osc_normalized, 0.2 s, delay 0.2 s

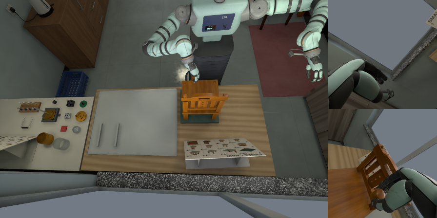R 493 -168 1180, 0 0 -100, 88 47 0, 19, tips 13 21 104, 17 53 106, 3 53 105. L 521 440 1164, 38 24 -90, -90 -16 -42, 23, tips 13 -22 105, 17 -57 105, 4 -57 105. Base. Camera 1012 -229 2007, -37 -12 -92, -2 99 -12

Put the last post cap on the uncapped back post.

[0.176, 0.245, 0.105, 0.010, -0.003, 0.222, 0.88, 0.000, 0.000, 0.000, 0.000, 0.000, 0.000, 0.000, 0.000, 0.000, 0.001, 0.002, -0.001, 0.000, 0.000, 0.000, 0.43, 0.000, 0.000, 0.000, 0.000, 0.000, 0.000, 0.000, 0.000, 0.000, 0.000, 0.000, 0.000]
